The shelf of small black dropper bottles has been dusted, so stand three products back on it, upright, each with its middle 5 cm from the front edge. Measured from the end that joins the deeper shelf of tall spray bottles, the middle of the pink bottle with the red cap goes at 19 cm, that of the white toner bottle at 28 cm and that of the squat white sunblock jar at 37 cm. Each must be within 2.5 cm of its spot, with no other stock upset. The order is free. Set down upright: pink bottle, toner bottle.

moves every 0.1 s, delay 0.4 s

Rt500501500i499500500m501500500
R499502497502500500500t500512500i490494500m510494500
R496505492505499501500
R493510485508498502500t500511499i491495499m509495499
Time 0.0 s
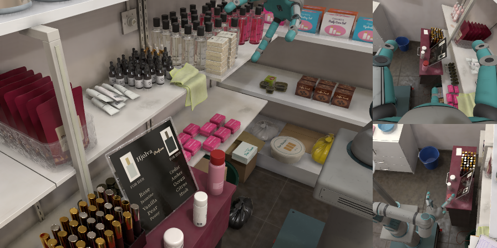C534 R549570465439551439440521577185t500394679i591553679m409553679e666528433

R490515479512497502500t500507499i491495499m509495499
R487518474515496503500t500506500i490494500m510494500
R486520472517495503500t500506500i490494500m510494500
R486521471517495503500t500506500i489494500m511494500
R485522470517495503500t500507500i490494500m510494500
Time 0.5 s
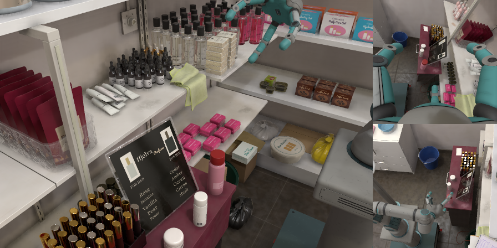C534 R547574460440555442438513577166t500408679i580546679m420546679e669528433

R484523470517494502500t500507500i490494500m510494500
R484523469517493502500t500508500i490494500m511494500
R483524469516493502500t500509500i490494500m510494500
R482525469516492502500t500509500i490494500m510494500
R482527468516491502500t500509500i490494500m510494500
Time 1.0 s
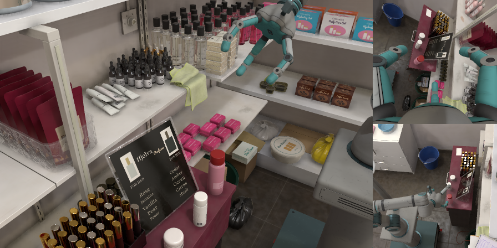C534 R539586444442568455430486570135t500418679i564537679m436537679e679530438

R481529467515491502500t500509500i490494500m510494500
R480529467515491502500t500511500i490495500m509495500
R480530466514490501500t500512500i496498500m504498500
R479531466514489501500t500512500i496498500m504498500
R478533466513488501500t500512500
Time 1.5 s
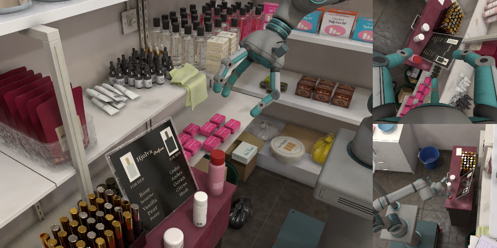C534 R529600428446578469421465550103t500431679i550529679m450529679e674529448

R478534466512488501500t500503499i492495498m508495498
R478534466512488501500t500513496i480488493m520488493
R477535466511487501500t500505499i494496499m506497499
R477535467510487501500t500514497i489494496m511494496
R477535469509487501500t500496503i512507504m488507504
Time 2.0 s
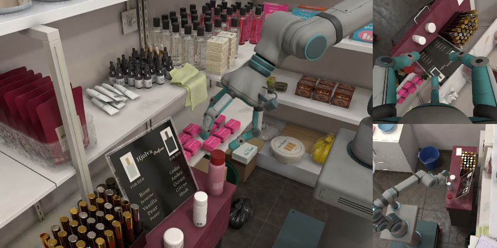C534 R518617409450584480414454522080t500449679i542525679m458524679e656527447

R478533471508488501500t500495502
R481529474507489500500
R484524479505491500500
R488518485503494501500
R493512491502496501500
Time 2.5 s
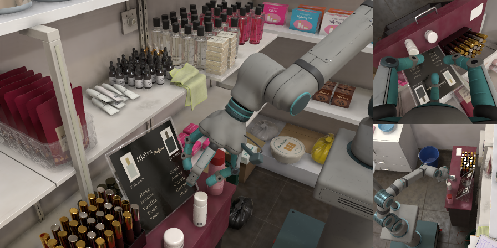C534 R506636391453587486413452491060t500457677i533519677m467519677e633530436

R496506495501497500500
hold
hold
hold
hold
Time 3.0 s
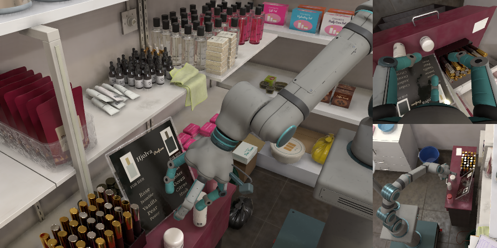C534 R500646382455588487415453476076t500452679i541524679m459524679e621536427

R498508500500500499500t500501500i499499500m501499500
R495518499501500497500t500505499i494496498m506496498
R493530499502500495500t500501500i499500500m501500500
R492537499502500494500t500505499i493496498m507496498
R492540499501501494500t500499501i502502501m498501501
R492536498501500496500i502501501m498501501
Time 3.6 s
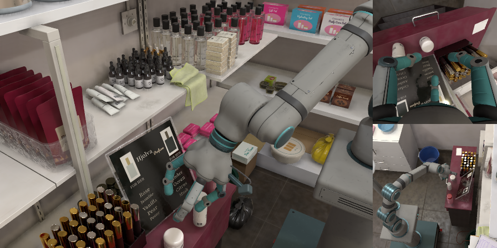C534 R499648382456589487415454475076t500452679i541524679m459524679e619537426

R494530498501500498500
R496523499
R497516499
R499510500
R499504500
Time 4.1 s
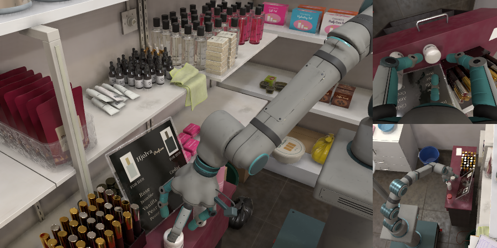C534 R495667381465593490410464474069t500455679i538522678m462522678e606546419

hold
hold
hold
R500502500t500506500i495497500m505497500
R500504500
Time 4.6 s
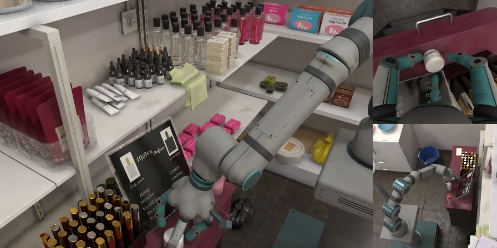C534 R494675381465593490410464474072t500454679i539523679m460523679e602550417

R500505500t500506500
R499504500t500506500i495497500m505497500
R499503500t500506500i495497500m505497500
Rt500506500
Rt500499500i499500500m505497500
R500500500m505497500
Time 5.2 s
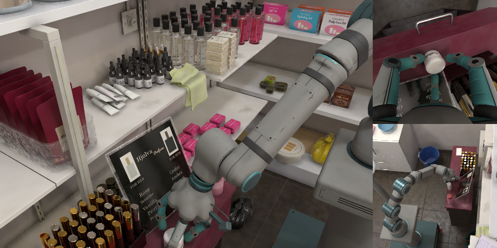C534 R493677381465593490410464474061t500460679i535520679m465520679e602550417

Rm505497500
R500501500t500505499i496497499m503499499
Rt500509497i491494496m507496496
Rt500513496i485491494m512493494
Rt500514495i483490492m515491492
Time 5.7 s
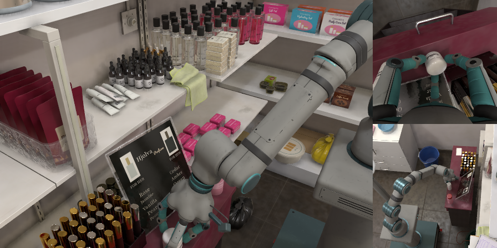C534 R493677381465593490410464474053t500463679i532519679m471517679e601551417

R500498500t500513495
R500490500
R501479500
R503465500499501501500i484491493
R504454501499501502500
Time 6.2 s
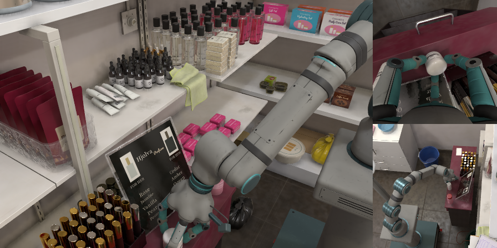C534 R493678381465593490410464474048t500466679i531518679m473516678e601551417

R503447504500501502500
R502446508500502502500
R500446512
R498446515500501501500m515493493
R495447520500502502500
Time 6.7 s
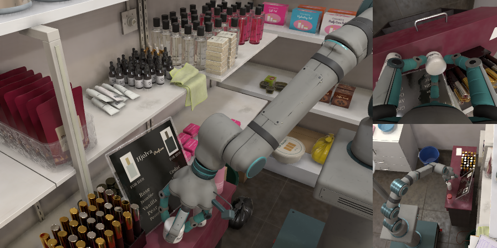C534 R494664381463592489411462476047t500467678i531518678m473515678e608545420

R493450524500502502500
R492453528500502502500
R491456532500502501500
R489462537500503500500i483493493
R487468542500504500500
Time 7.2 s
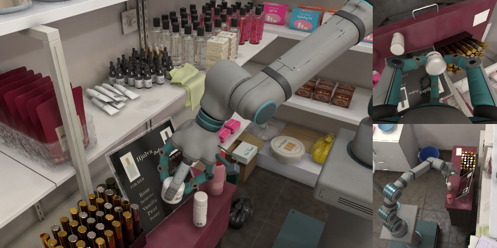C534 R494634388459591490412458478047t500467678i531518678m473515678e619535428

R485475546500504499500
R484482549500505498500
R484491552500506497500m515494493
R484498552500506497500
R484504552501506497500
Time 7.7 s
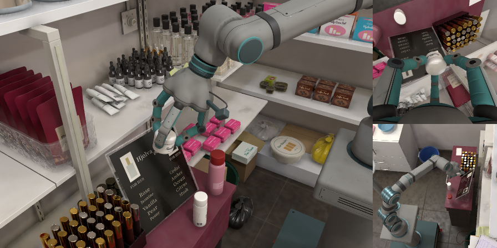C534 R488612407457590491412456483047t500467678i530518678m473515678e622532435

R484508552501507497500
R484513551501507497500
R485516550501507498500
R485520547501507498500
R486521544501506498500
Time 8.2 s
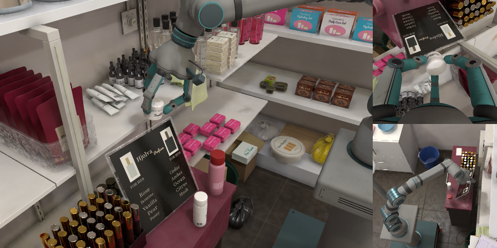C534 R479608435461592495408461492047t500467678i530518678m473516678e613535439

R489519537501505498500
R491515529501504499500
R494511519501503500500
R496507513501502500500
R498502506
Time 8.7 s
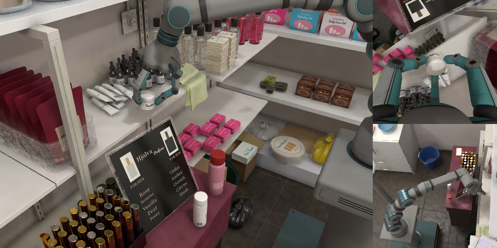C534 R471618462466594500406466503047t500468678i530518678m473516678e600542445

hold
Ri483493493m516495493
hold
R499500501
R495501504499500497500
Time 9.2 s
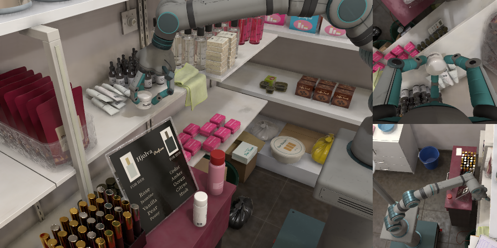C534 R468623472468595503406467508047t500468678i530518678m473516678e595546448

R491504508498500494500
R486509512497500492500
R484512513497500492500
R488515511498500494500
R492515508499500496500
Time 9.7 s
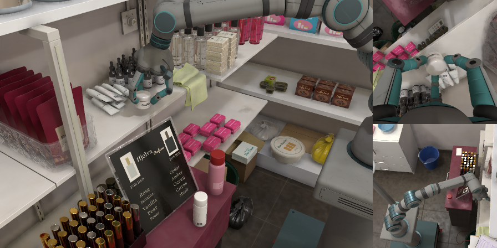C534 R466624473470595502405470508047t500468678i530519678m473516678e593547449

R496512504499500498500
R499509501
hold
hold
Rm515495494
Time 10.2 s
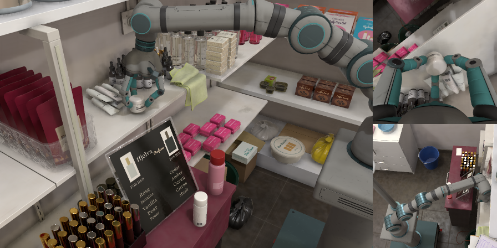C534 R460631478482598498402482509047t500468678i530519678m473516678e578563453

hold
R500502500t500508497i487495495m511496496
Rt500503499i495498499m504499499
Rt500499500i501500500m499500500
Rt500497500i503501500m497501500
Rt500495500i504502500m496502500
Rt500490500i508504500m490506500
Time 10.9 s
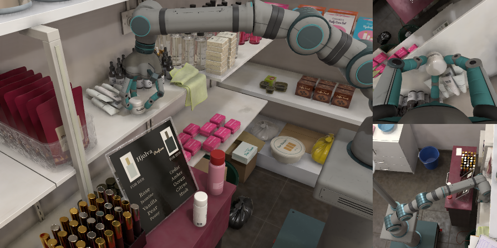C534 R460632479481598498402482509047t500468678i530519678m473516678e577564453

Ri506503500m492505500
Ri503501500
hold
hold
R500497499501500503500
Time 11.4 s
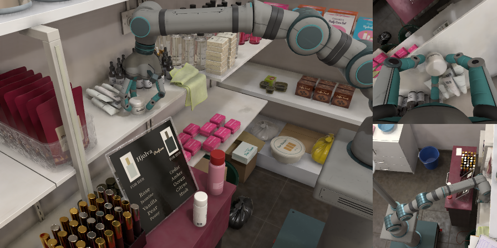C534 R460633479482598498402482509062t500460678i536522679m466520678e577564453

R501494499502500507500
R503488499503500511500m500500501
R506484499504500514500
R511475494503500515500
R516467488502499514500
R522468477501496511500
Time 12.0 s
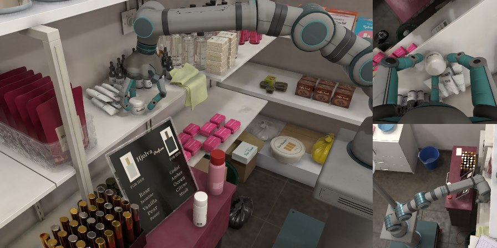C534 R460632478477597499403477508068t500456678i538522679m462522678e580560452

R527476466500494507500
R530481460500494505500
R531483458500494504500
R532489457500493503500
R532494457500492502500
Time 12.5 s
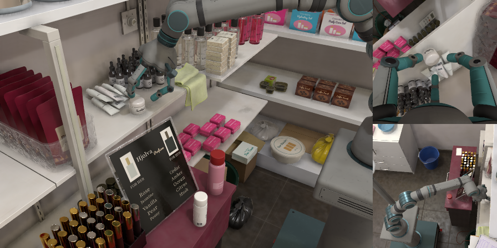C534 R466618473453588502412453504069t500456678i538522679m462522679e603540448

R532498457499492501500
R532502456499493500500
R531508457499493500500
R531515459499492500500
R529522461499491500500
